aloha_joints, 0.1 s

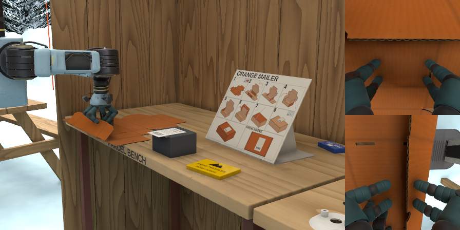R joints 88 6 -101 80 92 -79 -106, 448 40 892, -3 0 -100, -100 1 3, 33, tips 19 -25 109, 19 25 109, -19 25 109, -19 -25 110. L joints 79 35 -91 88 81 -82 -37, 508 142 877, 0 0 -100, 1 100 0, 81, tips 19 49 131, 19 -48 131, -19 -48 131, -19 49 131. Torso joints 700. Base. Camera -294 -1544 1289, 56 80 -20, 82 -58 0
[1.380, 0.603, -1.591, 1.534, 1.414, -1.435, -0.642, 0.73, 0.019, 0.049, 0.131, 0.019, -0.048, 0.131, -0.019, -0.048, 0.131, -0.019, 0.049, 0.131, 1.533, 0.110, -1.763, 1.394, 1.599, -1.382, -1.851, 0.30, 0.019, -0.025, 0.109, 0.019, 0.025, 0.109, -0.019, 0.025, 0.109, -0.019, -0.025, 0.110, 0.700, 0.000, 0.000, 0.000]

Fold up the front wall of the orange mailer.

[1.365, 0.600, -1.601, 1.530, 1.402, -1.418, -0.638, 0.73, 0.019, 0.048, 0.132, 0.019, -0.050, 0.132, -0.019, -0.052, 0.130, -0.019, 0.049, 0.131, 1.565, 0.153, -1.763, 1.537, 1.569, -1.374, -1.739, 0.28, 0.019, -0.025, 0.110, 0.019, 0.023, 0.108, -0.019, 0.023, 0.108, -0.019, -0.025, 0.110, 0.700, 0.000, 0.000, 0.000]
